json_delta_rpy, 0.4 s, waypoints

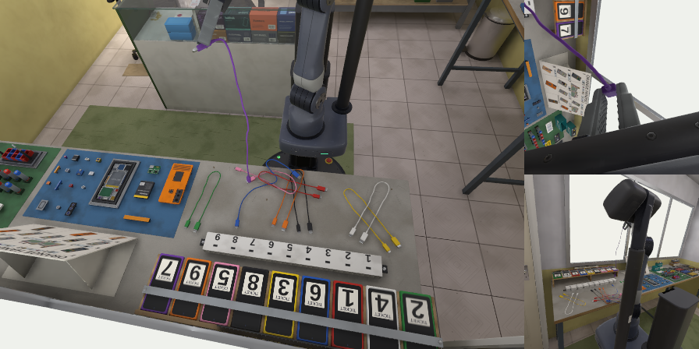R 441 -188 621, 77 -28 -57, 63 45 63, 15. Base. Camera 898 9 908, -52 -15 -84, -15 99 -8

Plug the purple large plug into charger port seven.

{"arm": {"position": {"x": 0.8, "y": -2.4, "z": -3.7}, "grip": 0.00}, "base": {"forward": 0.1, "left": 0.5, "turn_left": 0.0}}
